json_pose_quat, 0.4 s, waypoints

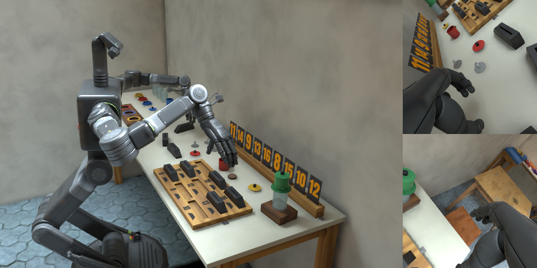R 425 -504 290, 1 1 -100, 57 -82 0, 96, tips 15 -12 123, 21 106 124, 4 106 125, -13 107 122, -28 104 102. L 452 351 98, 0 0 -100, -21 98 0, 48, tips 15 -15 125, 24 -78 126, 7 -78 125, -10 -41 66, -21 -39 60. Base. Camera 150 -1570 850, 17 90 -40, 98 -19 -1
{"right": {"position": [0.425, -0.504, 0.290], "rotation": [0.002, -0.955, -0.297, -0.004], "gripper": 0.096, "thumb": [0.015, -0.012, 0.123], "index": [0.021, 0.106, 0.124], "middle": [0.004, 0.106, 0.125], "ring": [-0.013, 0.107, 0.122], "little": [-0.028, 0.104, 0.102]}, "left": {"position": [0.452, 0.351, 0.098], "rotation": [0.001, 0.106, -0.994, 0.001], "gripper": 0.048, "thumb": [0.015, -0.015, 0.125], "index": [0.024, -0.078, 0.126], "middle": [0.007, -0.078, 0.125], "ring": [-0.010, -0.041, 0.066], "little": [-0.021, -0.039, 0.060]}, "base": [0.000, 0.000, 0.000]}

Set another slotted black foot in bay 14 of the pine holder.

{"right": {"position": [0.424, -0.503, 0.291]}, "left": {"position": [0.433, 0.430, 0.082], "rotation": [0.000, 0.220, -0.976, 0.001], "little": [-0.021, -0.039, 0.059]}}
